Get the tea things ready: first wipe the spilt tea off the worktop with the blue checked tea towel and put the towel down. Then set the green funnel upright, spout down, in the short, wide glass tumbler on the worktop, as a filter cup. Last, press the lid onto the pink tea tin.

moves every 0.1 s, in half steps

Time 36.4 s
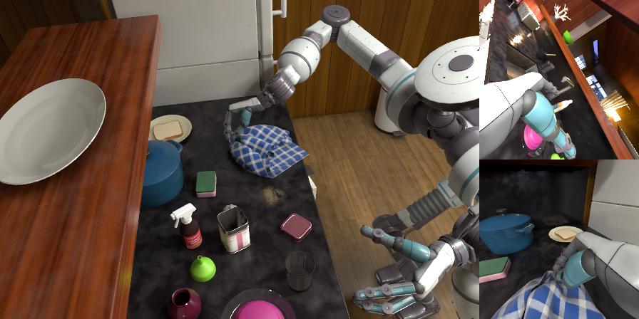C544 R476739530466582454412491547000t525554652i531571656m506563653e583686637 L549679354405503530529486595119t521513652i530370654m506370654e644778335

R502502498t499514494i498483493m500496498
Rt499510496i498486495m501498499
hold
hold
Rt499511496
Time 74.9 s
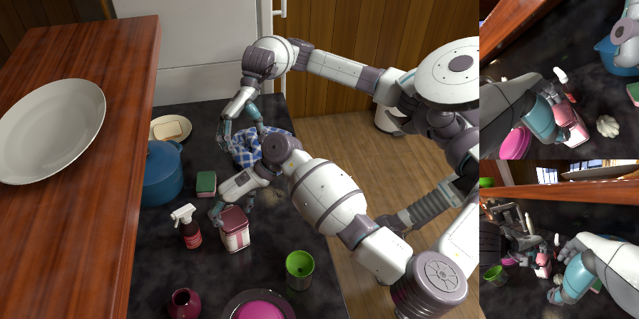C544 R491693465523582448409500459074t521511653i530605654m506605654e542699601 L478721424485599496590515542067t522486653i530400655m506397655e581693348

Li500499500
Lt500501500i500499500m500498500
Li500498500
Lt500505500i500495500m500494500
Lt499509500i500492500m500492500
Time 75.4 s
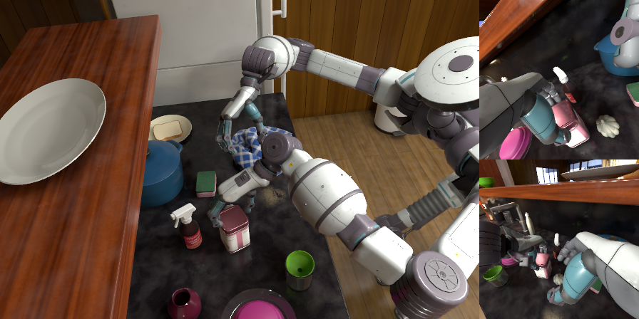C544 R491693465523582448409500459074t521511653i530605654m506605654e542699601 L478721424485599496590515542075t522490653i530396655m506393655e581693348

Lt499509500i500492500m500493500
Lt500504500m500497500
Lt500499500m500501500
hold
L500496500
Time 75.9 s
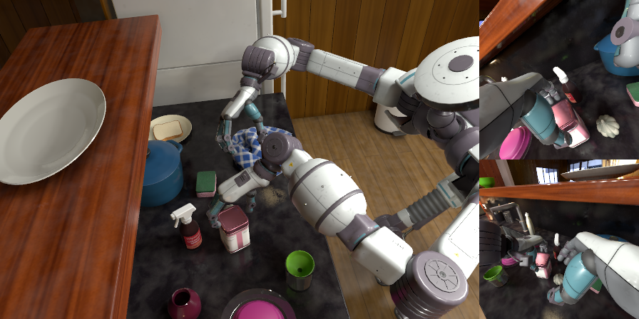C544 R491693465523582448409500459074t521511653i530605654m506605654e542699601 L478721424486599496590515542085t521495653i530390655m506389655e581693348

L500486500e502488500
L503468494e506478499
L510450485e513476493
L519436468e526476481
L533438449e539476470
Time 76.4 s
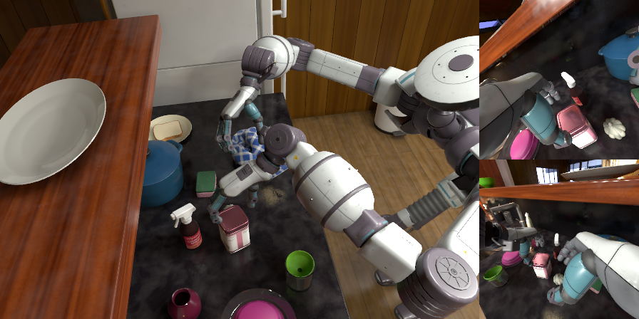C544 R491693465523582448409500459074t521511653i530605654m506605654e542699601 L480710420485599496590515542085t521495653i530390655m506389655e584689346

L539448438e550484459
L537462435e553492457
L530476447
L522488464500500500500
L512494483
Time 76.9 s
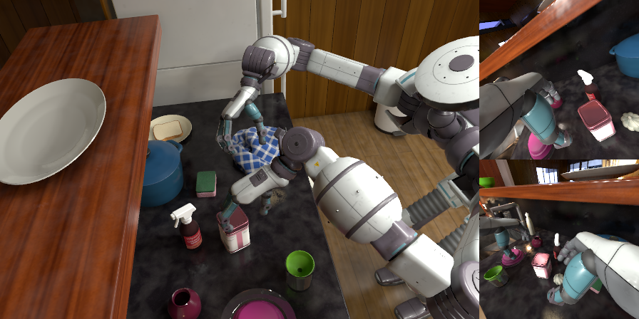C544 R491693465523582448409500459074t521511653i530605654m506605654e542699601 L488703407485599496590516542085t521495653i530390655m506389655e595687337

hold
L500500500
hold
hold
hold
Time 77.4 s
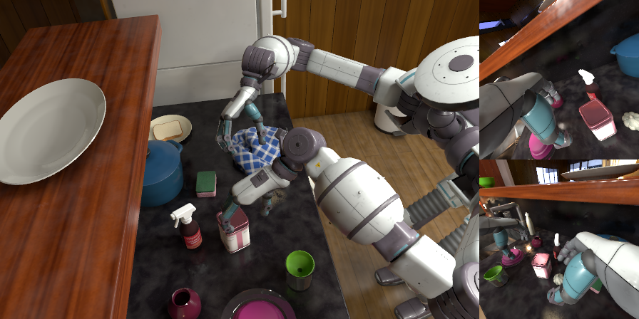C544 R491693465523582448409500459074t521511653i530605654m506605654e542699601 L488703406485599496590515542085t521495653i530390655m506389655e596687337

hold
hold
hold
hold
hold
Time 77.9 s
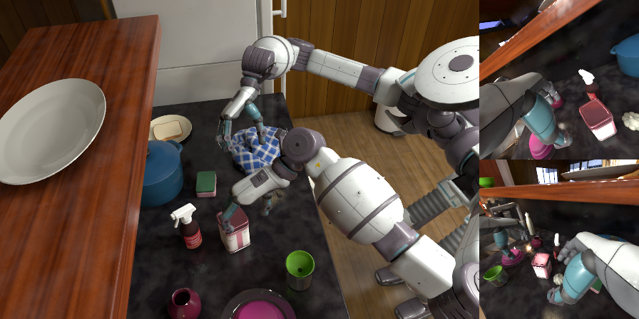C544 R491693465523582448409500459074t521511653i530605654m506605654e542699601 L488703406485599496590515542085t521495653i530390655m506389655e596687337

hold
hold
hold
hold
hold
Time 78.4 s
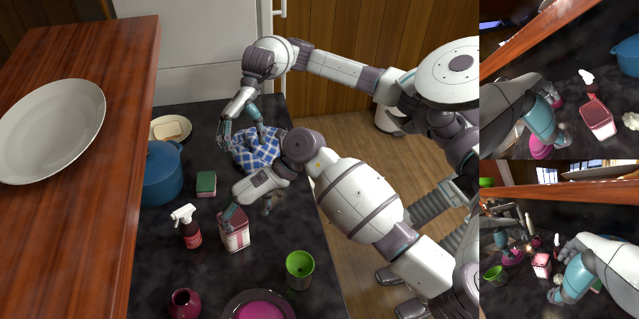C544 R491693465523582448409500459074t521511653i530605654m506605654e542699601 L488703406485599496590515542085t521495653i530390655m506389655e596687337

hold
hold
hold
hold
hold
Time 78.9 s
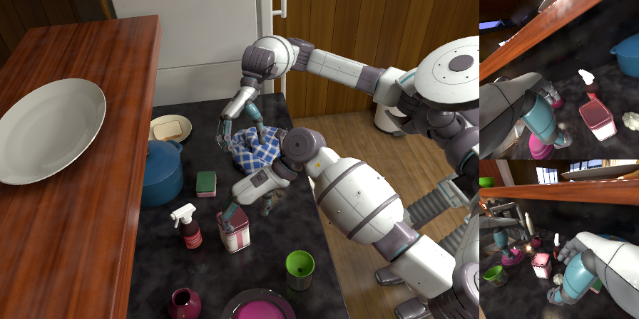C544 R491693465523582448409500459074t521511653i530605654m506605654e542699601 L488703406485599496590515542085t521495653i530390655m506389655e596687337

done
